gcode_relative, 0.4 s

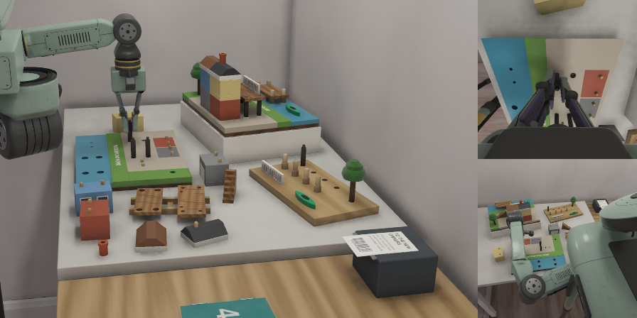R 452 376 70, 0 0 -100, 100 -1 0, 9. Base. Camera 337 -1395 645, 21 91 -36, 98 -22 2

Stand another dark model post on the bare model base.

G91 G1 X0.0 Y0.2 Z-8.5 A0.0 B0.0 C0.0 S6.7
